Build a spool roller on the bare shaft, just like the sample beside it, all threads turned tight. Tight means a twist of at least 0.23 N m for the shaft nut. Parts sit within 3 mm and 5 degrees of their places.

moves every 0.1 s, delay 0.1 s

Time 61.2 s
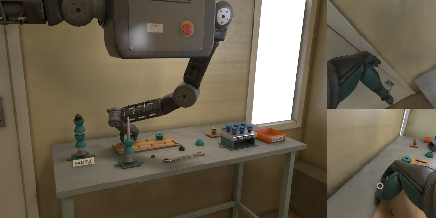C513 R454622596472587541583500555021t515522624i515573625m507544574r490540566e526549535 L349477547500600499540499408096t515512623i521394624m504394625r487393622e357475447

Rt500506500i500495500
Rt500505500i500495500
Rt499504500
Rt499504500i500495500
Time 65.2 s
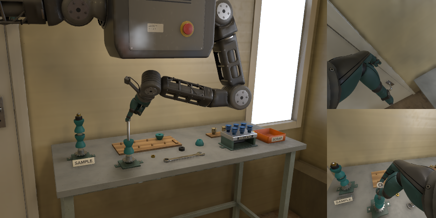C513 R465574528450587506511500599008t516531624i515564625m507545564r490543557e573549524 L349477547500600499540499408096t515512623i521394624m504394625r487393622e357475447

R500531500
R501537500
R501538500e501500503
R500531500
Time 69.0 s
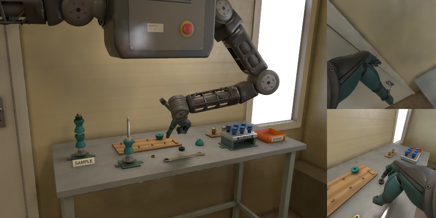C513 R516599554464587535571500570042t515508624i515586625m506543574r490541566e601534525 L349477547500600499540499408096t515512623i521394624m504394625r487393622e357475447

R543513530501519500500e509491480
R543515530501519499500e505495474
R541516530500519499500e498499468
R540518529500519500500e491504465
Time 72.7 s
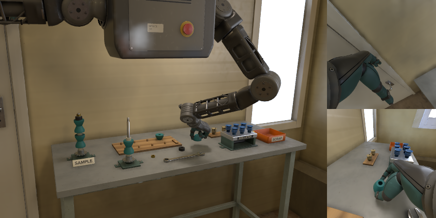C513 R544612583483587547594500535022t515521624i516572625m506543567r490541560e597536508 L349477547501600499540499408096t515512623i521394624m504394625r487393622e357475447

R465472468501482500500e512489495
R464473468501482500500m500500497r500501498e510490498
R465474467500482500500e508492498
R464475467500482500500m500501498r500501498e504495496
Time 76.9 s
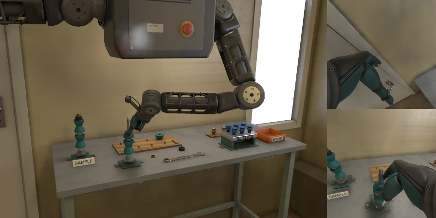C513 R465591528450586506511500599023t517521624i515572625m506545563r490543556e578545500 L349477547500600499540499408096t515512623i521394624m504394625r487393622e357475447

Rt500497500i499503500
Rt500496500i500505500
Rt499488500i500513500m500499505r500498504
Rt498489500i500511500m500498507r500497506
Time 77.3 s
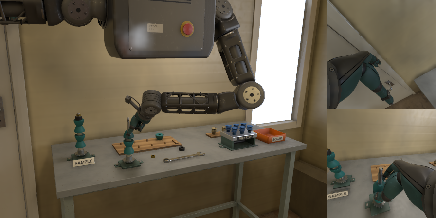C513 R466591528450587506511500599030t517517624i514577625m506545563r490543556e579545500 L349477547500600499540499408096t515512623i521394624m504394625r487393622e357475447

Rt498493500i500507500m500498507r500498507
Rm500500506r500499506
Rm500500505r500500504
Rr500500503
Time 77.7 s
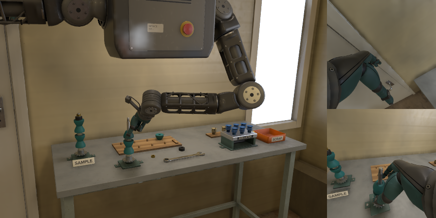C513 R466591528450587506511500599042t515508624i514586625m506544572r490540564e579545500 L349477547500600499540499408096t515512623i521394624m504394625r487393622e357475447

hold
R502498500
R510490503500499500500
R520482509500497500500
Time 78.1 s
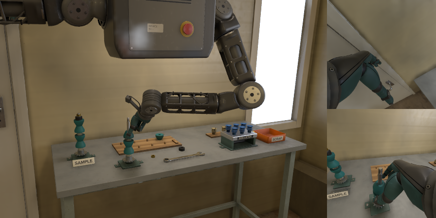C513 R466590528450586506511500599042t515508624i515586625m506543574r490541566e579544500 L349477547500600499540499408096t515512623i521394624m504394625r487393622e357475447

R530481523500496500500e534488522
R535487536500495500500e539485533
R535495546500494500500e539482541
R532502549500494500500e535480543
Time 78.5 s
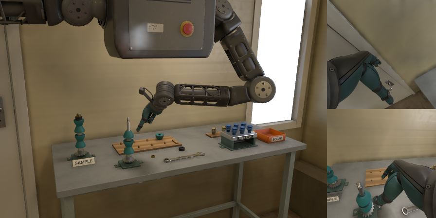C513 R478584539450586502505500600042t515508624i515586625m506543574r490541566e591540508 L349477547501600499540499408096t515512623i521394624m504394625r487393622e357475447

R529508551500494500500e530479544
R526512552500494500500e526477543
R525515552500494500500
R524517552500494500500
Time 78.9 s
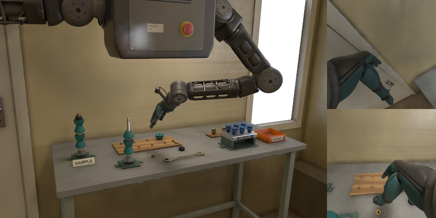C513 R491588562450586497495500600042t515508624i515586625m506543574r490541566e606529529 L349477547500600499540499408096t515512623i521394624m504394625r487393622e357475447

R523520552500494499500
R522521552500494499500
R520523551500494500500
R520525550500494500500e501489526
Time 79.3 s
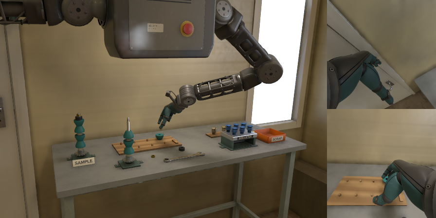C513 R499596580451587493487500599042t515508624i515586625m506543574r490541566e609523539 L349477547500600499540499408096t515512623i521394624m504394625r487393622e357475448

R519527549500495500500e496493524
R518528547501495500500e493497522
R514527537500495500500e491502516
R510525525500496500500e490505512
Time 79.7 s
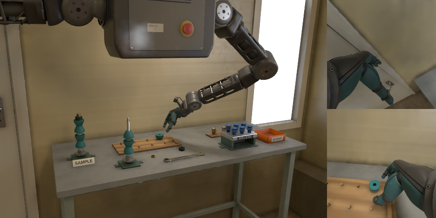C513 R507607599451586490479500598042t515508624i515586625m506543574r490541566e608520549 L349477547500600499540499408096t515512623i521394624m504394625r487393622e357475448

R504515512e493504506
R501506504e497502502
Re500501500
hold
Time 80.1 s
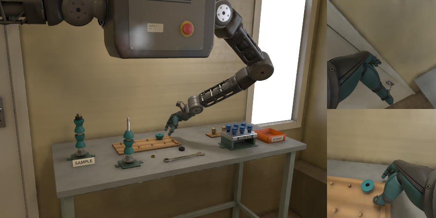C513 R508612604451586488477500597042t515508624i515586625m506543574r490541566e606521552 L349477547500600499540499408096t515512623i521394624m504394625r487393622e357475448

R499500499500499499500t500504500i500496500
R492502498500495499500i501494500
R484505498500491500500t500503500i500497500
R478507498500488500500t501505500i501494500
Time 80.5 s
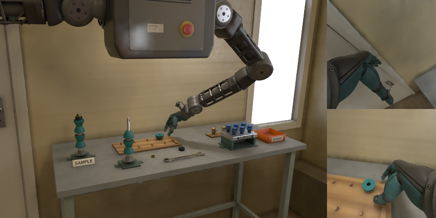C513 R506613603452587486473500596037t515511624i515582625m506543574r490541566e605521553 L349477547501600499540499408096t515512623i521394624m504394625r487393622e357475447

R478508496500489500500t500501500i500501500
R483508496500493500500
R488509495500497500500t500498500
hold
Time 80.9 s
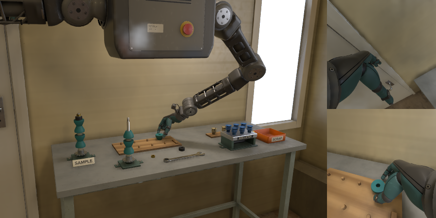C513 R499616602454587480461500592035t515512624i515581625m506543574r490541566e600523560 L349477547500600499540499408096t515512623i521394624m504394625r487393622e357475447

R498502499
hold
hold
Rt500505500i500495500
hold
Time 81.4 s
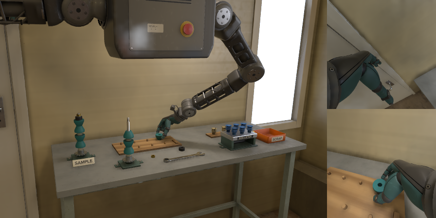C513 R498617601454587480460500592037t515511624i515582625m506543574r490541566e598524559 L349477547500600499540499408096t515512623i521394624m504394625r487393622e357475447

R500500500t500505500i500495500
Rt500504500i500495500
Rt500504500i500496500
Rt500504500i500495500
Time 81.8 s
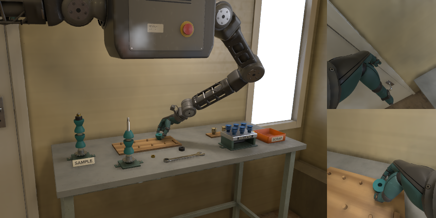C513 R498617601454587480460500592028t515517624i515576625m506543574r490541566e598524559 L349477547500600499540499408096t515512623i521394624m504394625r487393622e357475447

Rt499500500i500499500
Rt500506499i501494499m500500499r500500499
Rt500513498i501488498m500500497r500500497
Rt502517496i502483496
